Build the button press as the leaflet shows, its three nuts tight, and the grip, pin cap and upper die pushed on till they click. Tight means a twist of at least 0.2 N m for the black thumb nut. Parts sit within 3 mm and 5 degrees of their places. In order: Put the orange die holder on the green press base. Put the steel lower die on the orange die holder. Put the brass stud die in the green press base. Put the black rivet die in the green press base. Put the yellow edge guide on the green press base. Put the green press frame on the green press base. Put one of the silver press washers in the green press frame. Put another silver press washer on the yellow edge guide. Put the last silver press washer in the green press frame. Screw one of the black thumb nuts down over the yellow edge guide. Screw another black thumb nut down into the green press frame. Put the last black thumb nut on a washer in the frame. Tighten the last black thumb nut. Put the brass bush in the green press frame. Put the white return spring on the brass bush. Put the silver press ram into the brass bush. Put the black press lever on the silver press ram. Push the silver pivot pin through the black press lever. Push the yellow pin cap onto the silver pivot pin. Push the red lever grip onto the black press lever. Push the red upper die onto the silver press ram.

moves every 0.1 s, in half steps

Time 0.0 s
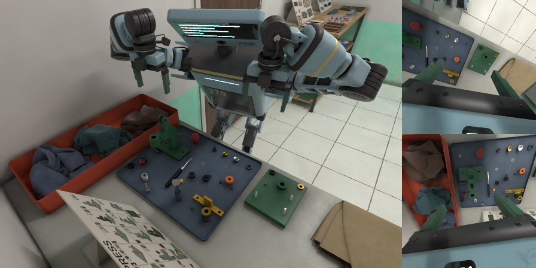C539 R453594428501600500587499452110e414574485 L544598399500600501587500451110e612578398

hold
R500494500 L500494500
R501482502e503486500 L501482502e500482503
R501466502e502468503 L501468502e502466506
R501454502498500501500e507456505 L500454503498500501500e502456506
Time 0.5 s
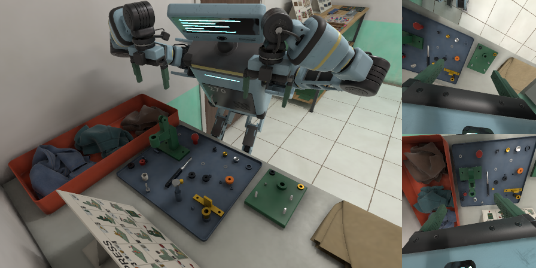C539 R453588428501600500587499451110e415570485 L544592399500600500587500451110e612574399

R501446502e508452504 L498446501e498454507
R500448500e508454504 L500448500e498454507
R500454500e507456505 L500454500e499456506
R500462500e504460505 L500462500e501460504
R500460500e505458503 L500460500e502458506
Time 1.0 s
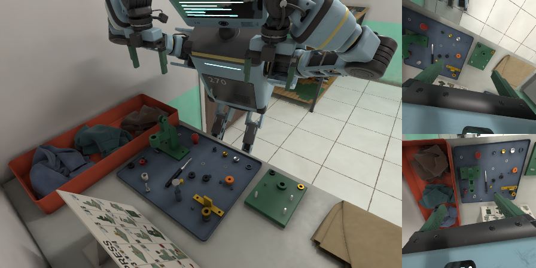C539 R453575428500600499587499452110e417557486 L544579399500600500587500451110e612562401

R500458500e507458505 L502456499e502456506
R500460500e505460503 L502460499e499460506
R499468498e502464503 L499468498e501464504
R498484497e500474503 L498482497e502472503
R498500497502500499500 L499498498502500499500
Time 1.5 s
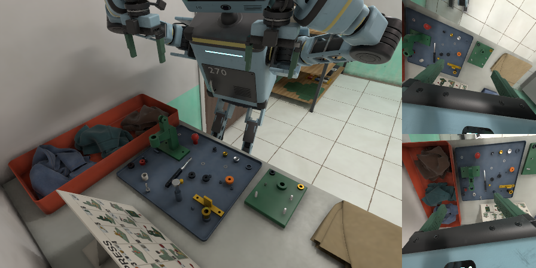C539 R453567428500600500587500451110e418547487 L544571399500600500587500451110e612551402

hold
L500500500
hold
hold
L496512498500500500460e505496503
